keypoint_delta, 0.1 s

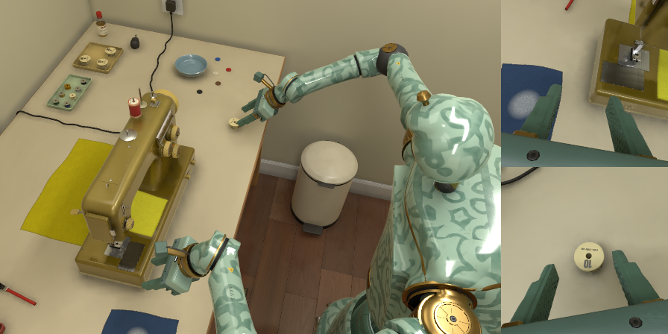R 51 1034 1107, -68 72 13, 20 1 98, 60. L -150 939 482, -70 70 14, 20 0 98, 50. Camera 1093, 5 76 65, 100 -7 0

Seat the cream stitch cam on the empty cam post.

R490514503 L500500500
